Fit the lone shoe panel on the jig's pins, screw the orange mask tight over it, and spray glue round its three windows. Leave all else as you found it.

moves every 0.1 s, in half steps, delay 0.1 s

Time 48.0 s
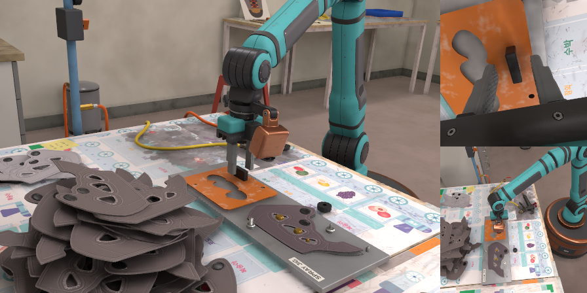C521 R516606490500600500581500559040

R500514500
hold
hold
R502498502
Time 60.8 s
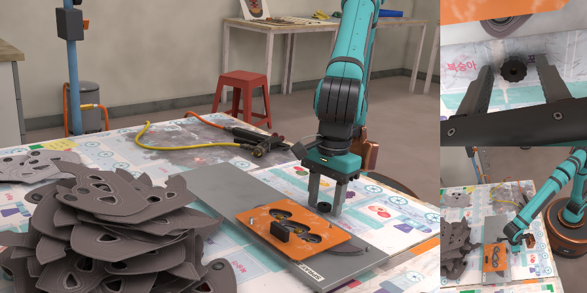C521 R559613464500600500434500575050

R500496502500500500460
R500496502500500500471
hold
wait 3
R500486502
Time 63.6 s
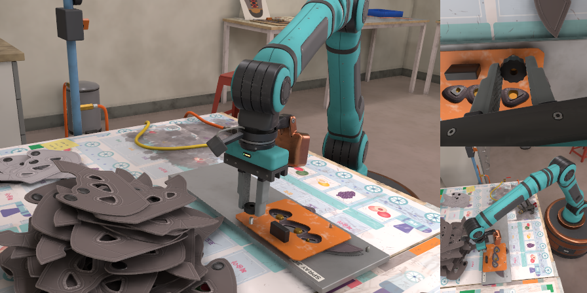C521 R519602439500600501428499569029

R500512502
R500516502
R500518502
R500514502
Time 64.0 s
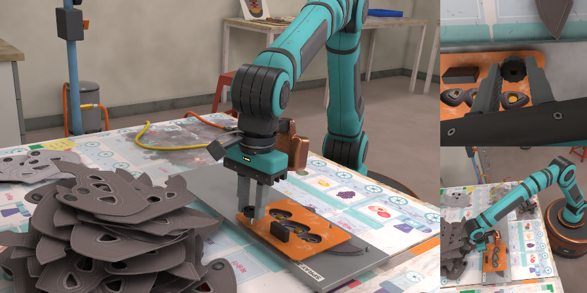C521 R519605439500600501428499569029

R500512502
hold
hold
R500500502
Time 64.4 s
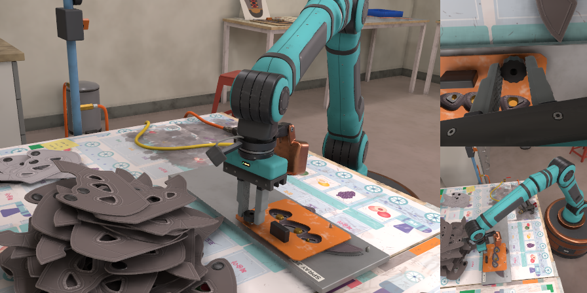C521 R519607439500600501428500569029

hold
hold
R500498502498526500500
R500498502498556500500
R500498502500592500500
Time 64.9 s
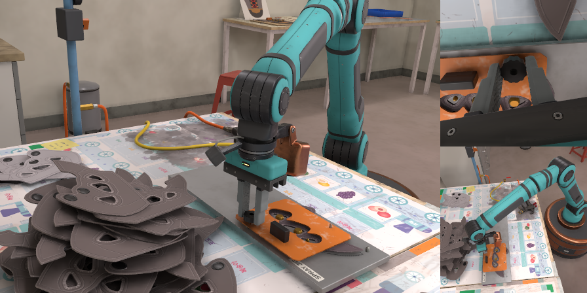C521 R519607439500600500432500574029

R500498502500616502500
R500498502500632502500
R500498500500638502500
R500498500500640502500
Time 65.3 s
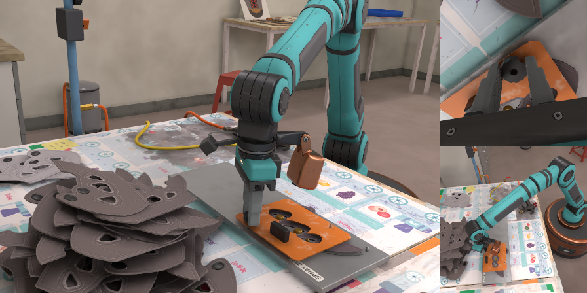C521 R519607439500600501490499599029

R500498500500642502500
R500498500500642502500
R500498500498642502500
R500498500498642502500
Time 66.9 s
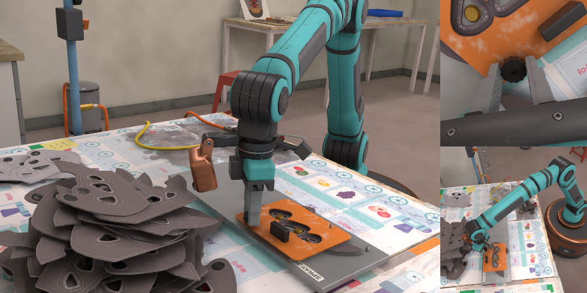C521 R520607439501600500504500400029

R498496502502642502500
R498496502502642500500
R498496502502642500500
R498496502500642500500
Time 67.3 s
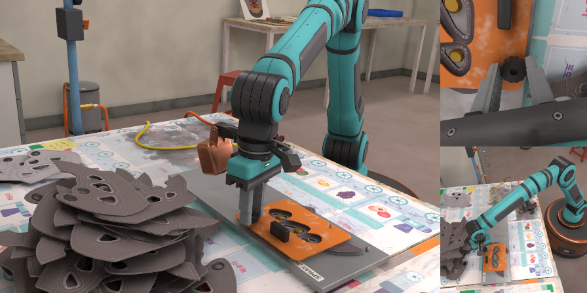C521 R520607439500600500431500427029

R498496502500640500500
R498496502500626500500
R498496502500604500500
R500496502500568500500
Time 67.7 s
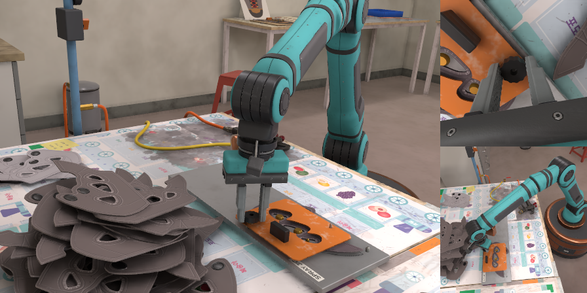C521 R520607439500600500400500494029

hold
hold
hold
hold
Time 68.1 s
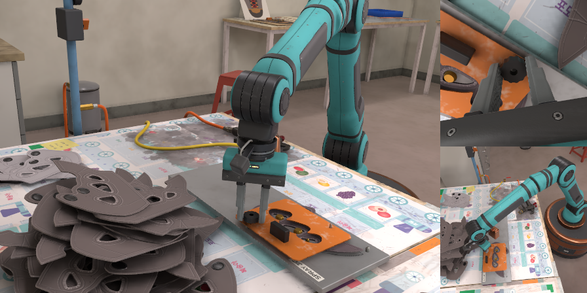C521 R520607439500600500401500516029

hold
R498496502500500500513
hold
R500496502
hold
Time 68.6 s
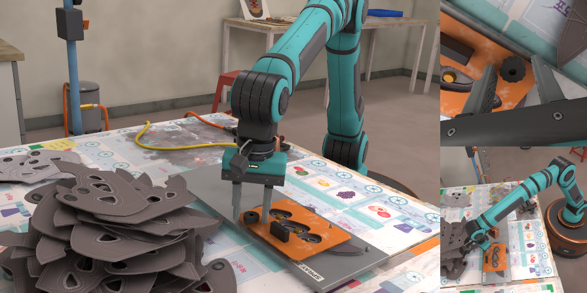C521 R519607439500600500401500516042

R502498502500486500500
R500496502500458500500
R500496502500424500500
R500496502500392500500
R502498502500370500500
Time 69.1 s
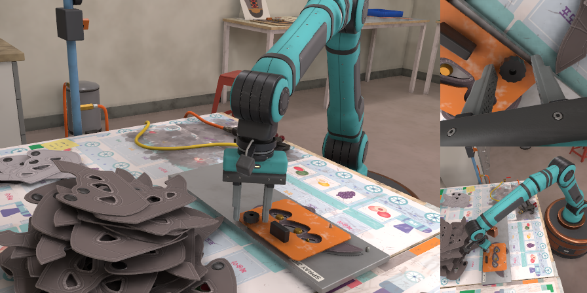C521 R519607439500600500400500497042

R502498502500358500500
R502498502500354500500
R500498502500352500500
R500496502500352500500
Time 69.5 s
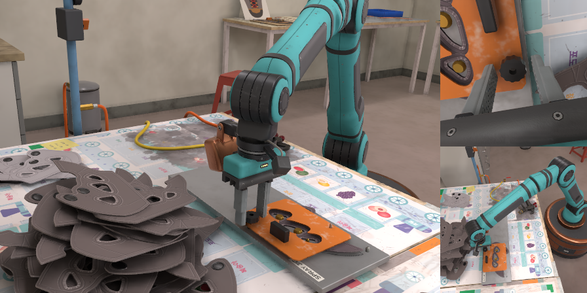C521 R519607439500600500429500430042

R500496502500352500500
R500496502500352500500
R502498502500352500500
R502498502498352500500
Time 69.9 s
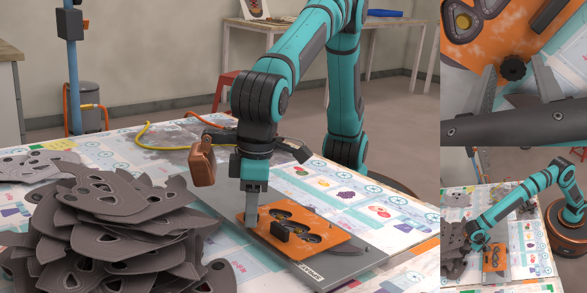C521 R519607439500600501504501400042

R502498502498352500500
R500496502498352500500
R500496502500352500500
R500496502500352500500
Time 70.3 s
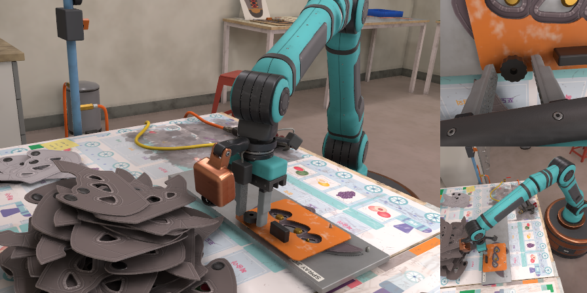C521 R519607439500600500577500436042

R500498502500352500500
R500498502500352500500
R500498502500352498500
R500496500500352498500
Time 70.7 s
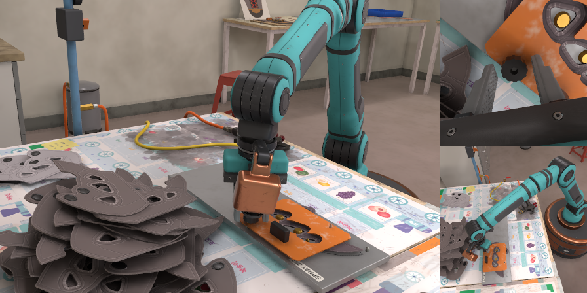C521 R519607439499600500599500514042

R500496500500354498500
R500496502500354500500
R500498502500352500500
R502498502500352500500
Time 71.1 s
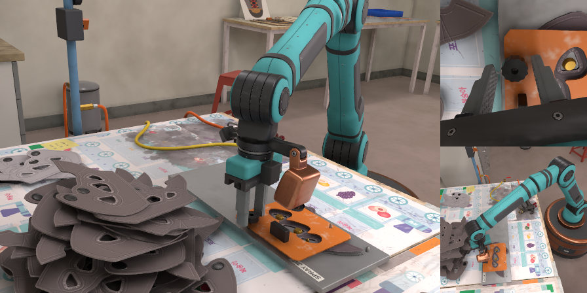C521 R519607439500600500557500583042

R502498502500352500500
R500496502500362500500
R500496502500380500500
R500498502500412500500
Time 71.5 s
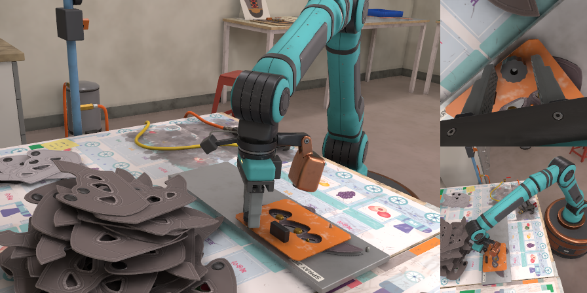C521 R519607439500600500478500598042

R500500502500448500500
hold
hold
hold
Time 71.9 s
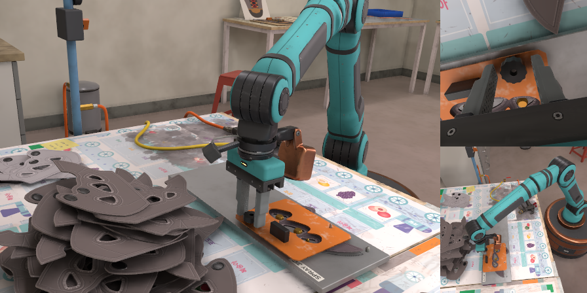C521 R519607439500600500442500582042

hold
R502496500500500500460
R502496500500500500460
R502498502500500500460
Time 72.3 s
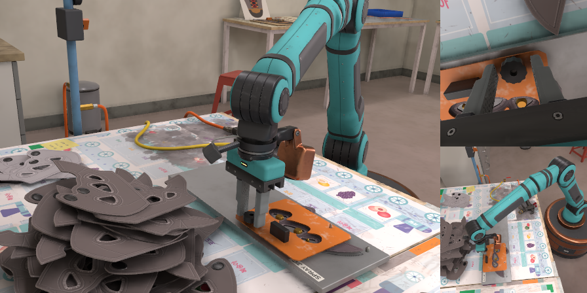C521 R519607439500600500442500581030

hold
R500498502500514500500
R500498502500542500500
R500498502500576500500
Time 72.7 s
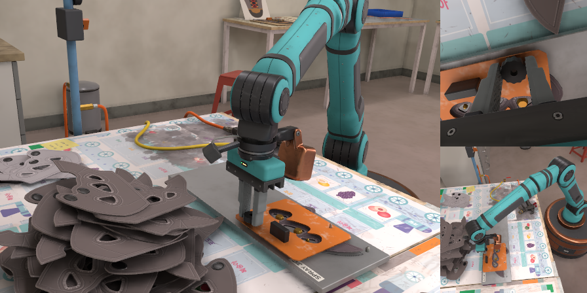C521 R519607439500600500445500583029

R500498502500608500500
R502498502500630500500
R502498502500642500500
R502498500500646500500
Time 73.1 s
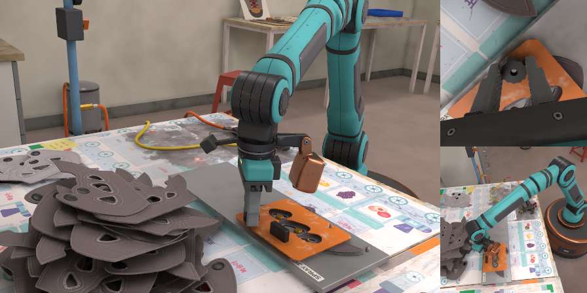C521 R519607439500600500501500600029

R500498500500648500500
R500496500500648500500
R500496500500648500500
R500496500500648500500
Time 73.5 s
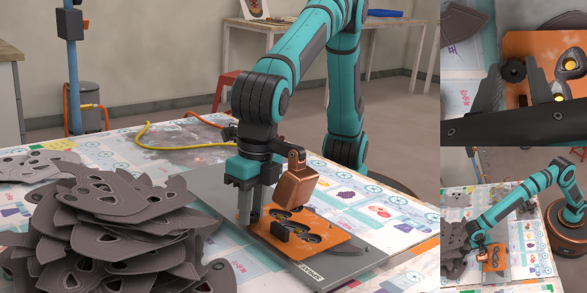C521 R519607439500600501575500566029

R500496500498648500500
R500496498498648500500
R500496498500648502500
R498496498500648502500
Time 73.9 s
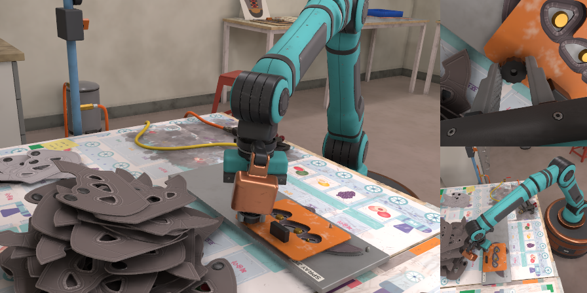C521 R520607440500600501599500489029

R498496498500648502500
R498496500500648502500
R498496500500648502500
R498496500500648502500
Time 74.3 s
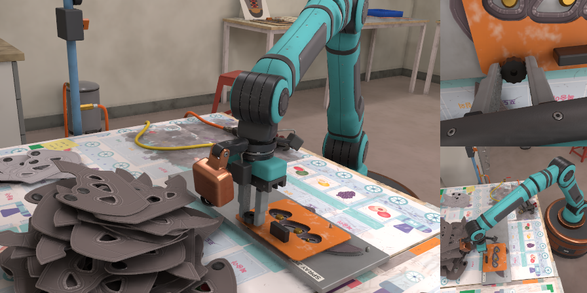C521 R520607439501600501559500419029

R498496500500648502500
R498496500500648502500
R498496500502648502500
R498496502502648502500
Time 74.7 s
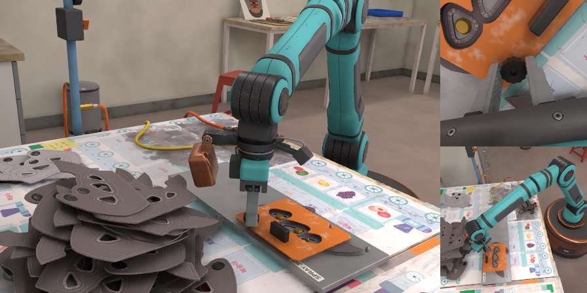C521 R520607439501600500480500402029

R498496502502648502500
R498496502502648500500
R498496502500648500500
R498496502500638500500
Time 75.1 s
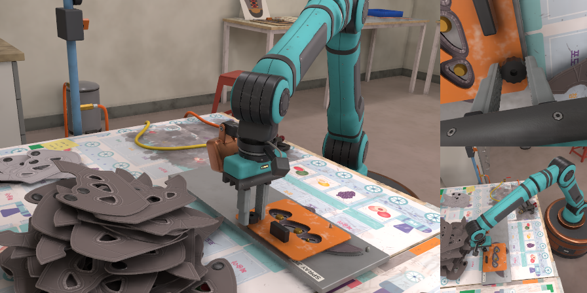C521 R520608439500600500414500449029

R498496502500620500500
R498496502500588500500
R500496502500552500500
hold
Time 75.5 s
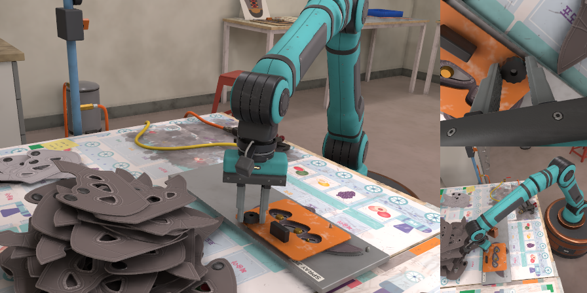C521 R520608439500600500400500510029

hold
hold
hold
R499496504500500500513
hold
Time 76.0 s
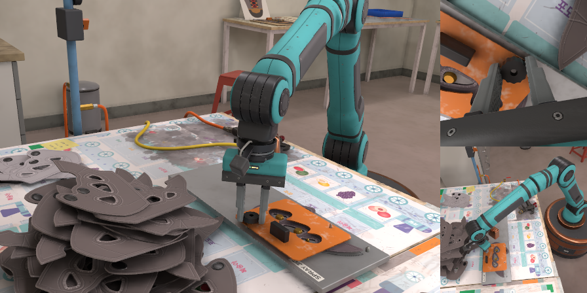C521 R520608439500600500401500516029

hold
R500496502
R500496500500496500500
R500496500500476500500
R500498502500448500500
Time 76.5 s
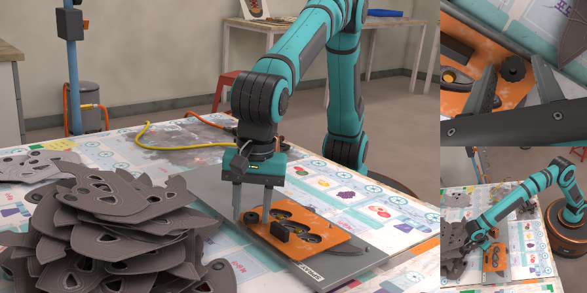C521 R519607439500600500401500515042

R500498502500414500500
R500498502500388500500
R502498502500372500500
R502496502500366500500
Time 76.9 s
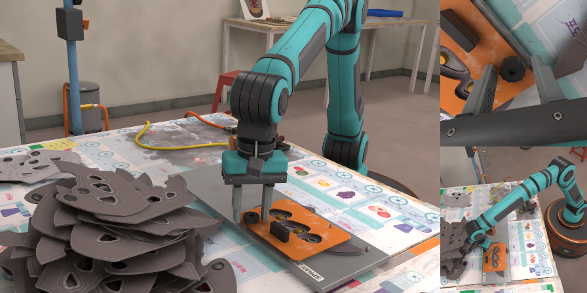C521 R519607439500600500403500476042

R502496502500364500500
R500496502500364500500
R500498502500362500500
R500498502500362500500
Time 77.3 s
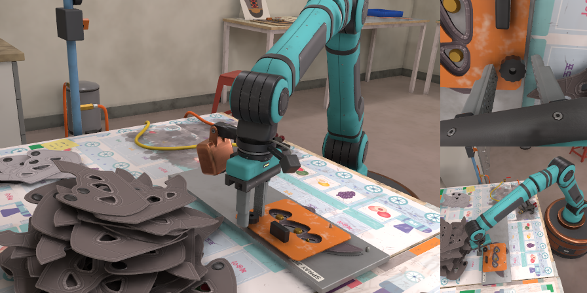C521 R519607439500600500446501416042

R502498502498362500500
R502496502498364500500
R502496502498364500500
R500496502500364500500
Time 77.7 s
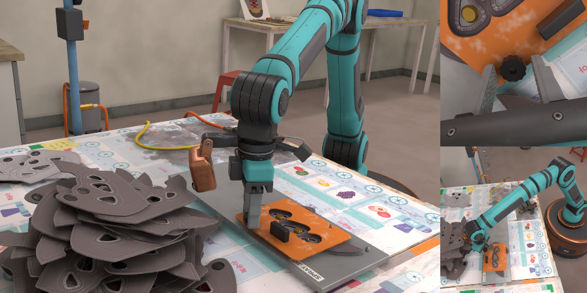C521 R519607439500600500520500402042

R500498502500362500500
R500498502500362500500
R500498502498362500500
R500496502498364500500
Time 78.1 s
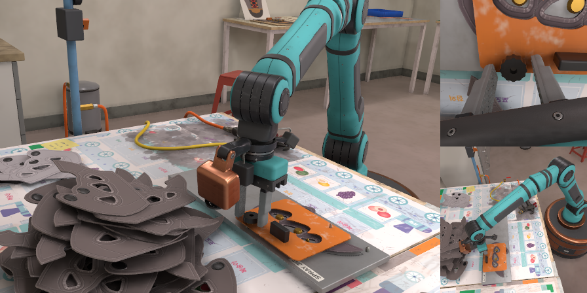C521 R519607439500600501583501444042

R500496502500364500500
R500496502500364500500
R500498502500362500500
R500498502500362498500
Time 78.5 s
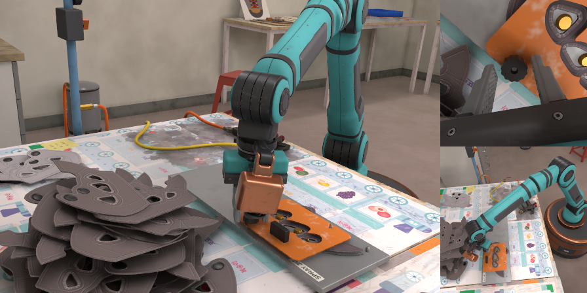C521 R519607439499600500598500518042

R500498502500362498500
R500496502500366498500
R502496502500380500500
R502496502500402500500
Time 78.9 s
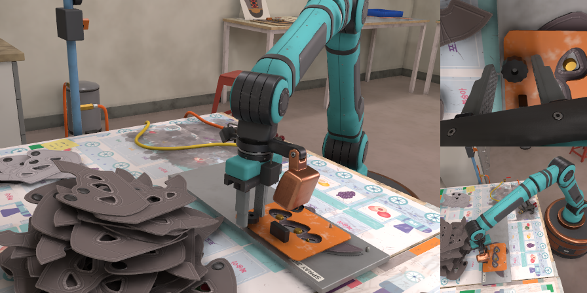C521 R519607439500600500558500581042

R502498500500436500500
R500500500500466500500
hold
hold
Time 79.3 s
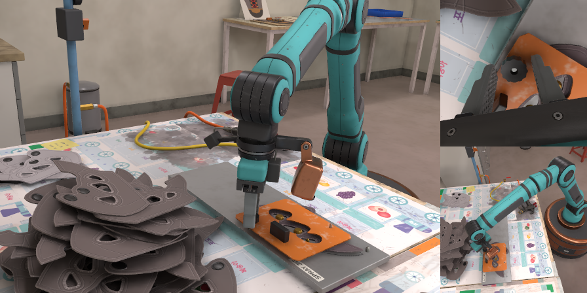C521 R519607439500600500518500598042

hold
R500498502500500500460
R500498502500500500460
R500496502500500500468
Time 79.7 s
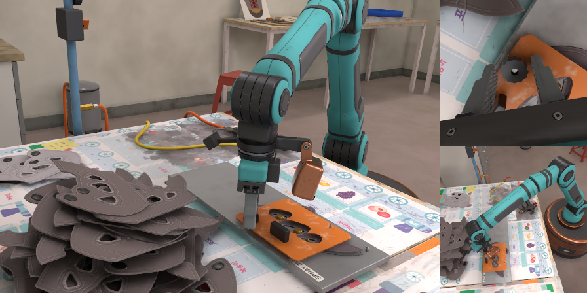C521 R519608439500600500516500599031

hold
R500496500500506500500
R500496500500526500500
R500496500500554500500
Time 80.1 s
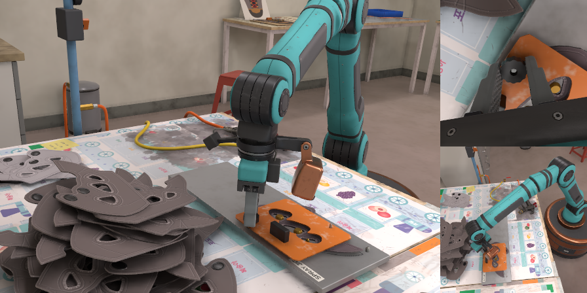C521 R519608439500600500517500598029

R500496500500586500500
R500496500500612500500
R500496500500628500500
R500496500500636500500
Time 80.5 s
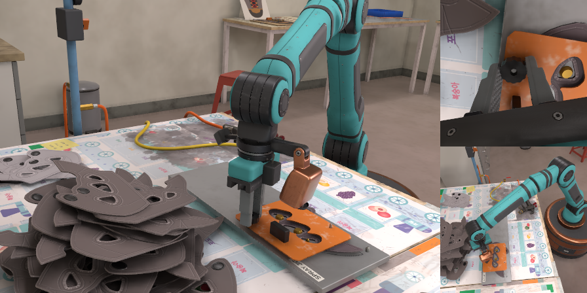C521 R519608439500600501561500580029

R500496500500638500500
R500496500500638502500
R500496500500638502500
R500496500500640502500
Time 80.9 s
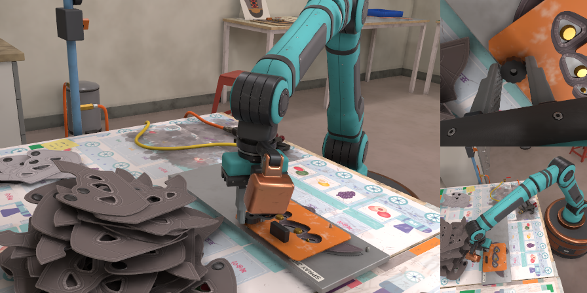C521 R520608439500600501599500515029

R498496500500640502500
R498496500500640502500
R498496500500638502500
R498496500500638502500
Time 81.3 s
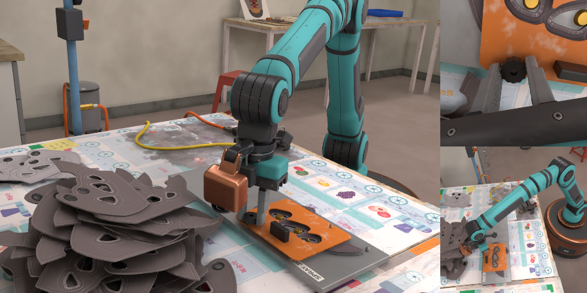C521 R520608439501600500581500442029

R498496500500638502500
R498496500500638502500
R498496500502638502500
R498496500502640502500
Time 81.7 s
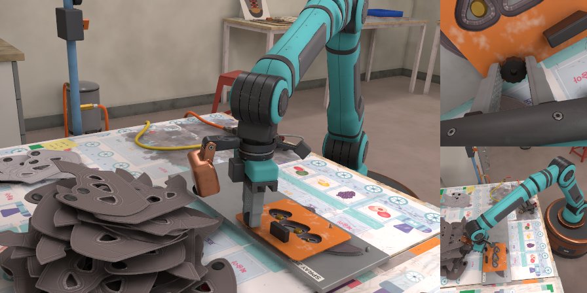C521 R520608439501600500518500402029

R498496502502640502500
R498496502502640500500
R498496502502638500500
R498496502502638500500
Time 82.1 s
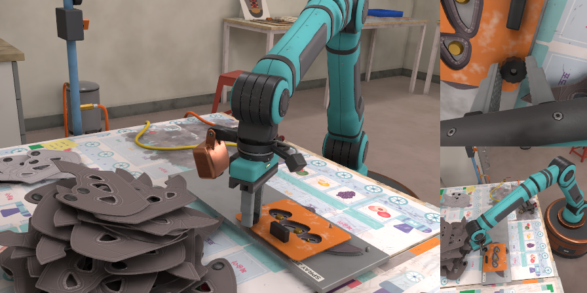C521 R520608439500600500444500417029

R498496502502638500500
R498496502500636500500
R498496502500622500500
R500496502500600500500
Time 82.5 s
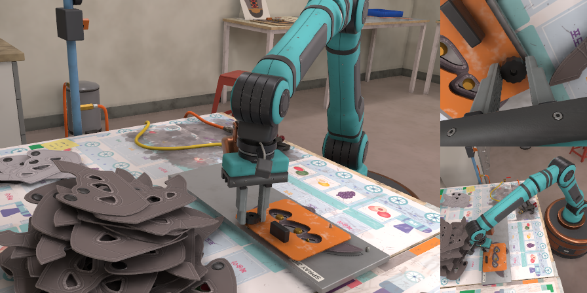C521 R520608439500600500402500479029

R500496502500566500500
R500494502500536500500
hold
hold
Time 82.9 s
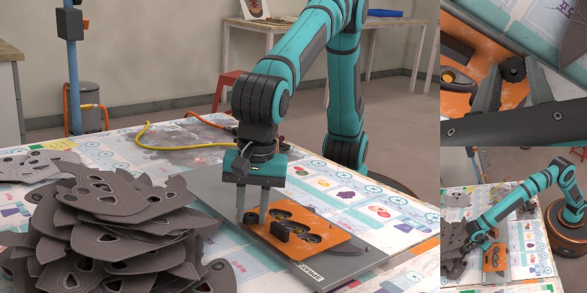C521 R520608439500600500401500515029

hold
hold
R500494502500500500513
hold
hold
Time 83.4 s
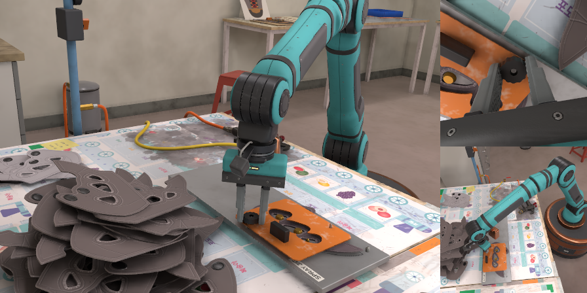C521 R520608439500600500401500516030

R500498502
R500500502500486500500
R500498502500462500500
R500498502500430500500
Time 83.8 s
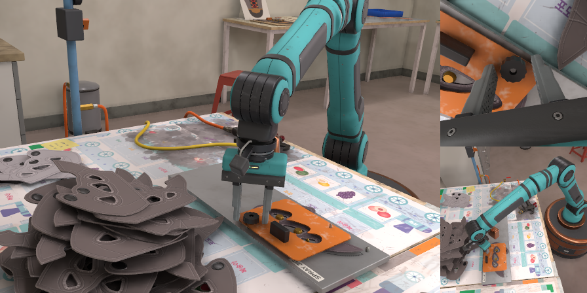C521 R519608439500600500401500515042

R500498502500400500500
R500498502500380500500
R502498502500368500500
R502496502500364500500
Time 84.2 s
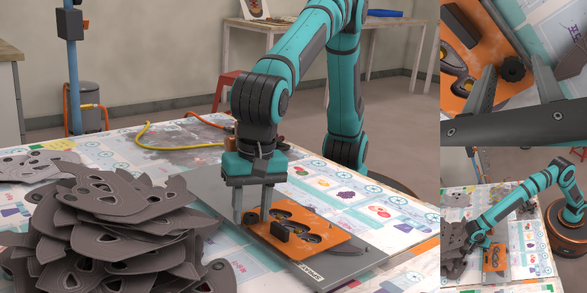C521 R519608439500600500406500467042

R502496502500364500500
R500496502500364500500
R500498502500364500500
R500498502500362500500
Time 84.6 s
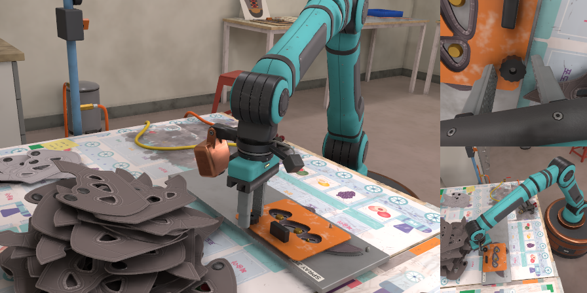C521 R519608439500600500454500411042

R502498502500362500500
R502496502498362500500
R500496502498364500500
R500496502498364500500
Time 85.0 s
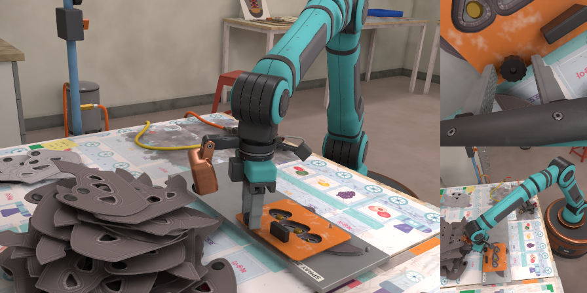C521 R519608439500600501530501405042

R500498502500364500500
R500498502500362500500
R500498502500362500500
R500496502500362500500
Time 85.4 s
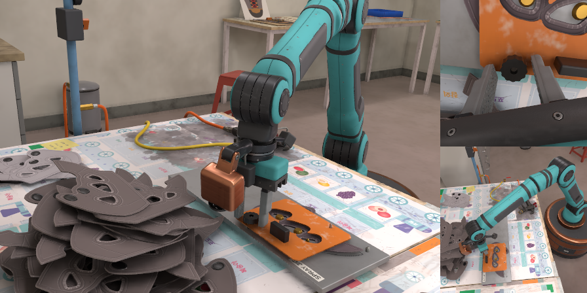C521 R519608439500600500588500452042

R502496502500364500500
R502496502500364498500
R500498502500364498500
R500498502500362498500
